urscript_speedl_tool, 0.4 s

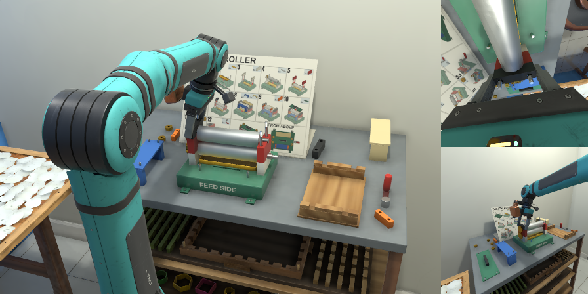R -105 585 1125, -25 97 9, -32 0 -95, 79. Base. Camera 737, -3 50 86, 100 5 0

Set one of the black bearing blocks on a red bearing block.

speedl(in_tool([0.000, 0.000, 0.001, -0.01, 0.00, 0.00]), a=5)
rq_move(37)
set_base([0.000, 0.000, 0.000])
